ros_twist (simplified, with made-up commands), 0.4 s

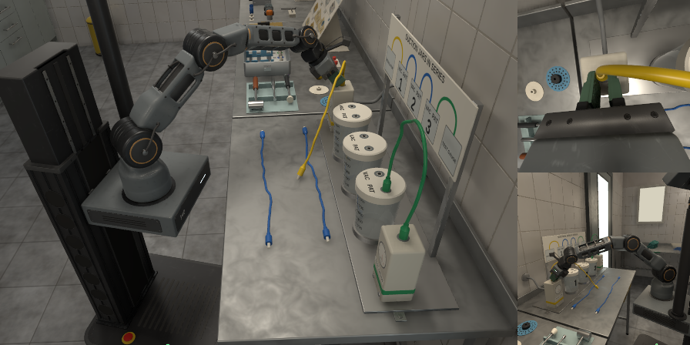R 562 465 192, 62 19 -76, 29 -96 0, 16. Base. Camera 641 -838 795, -22 76 -61, 97 24 -5

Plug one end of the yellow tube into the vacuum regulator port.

twist: {linear: {x: 0.000, y: 0.004, z: 0.042}, angular: {x: 0.02, y: -0.07, z: -0.27}}
gripper: {position: 0.000}
cmd_vel: {linear: {x: 0.000, y: 0.000}, angular: {z: 0.000}}
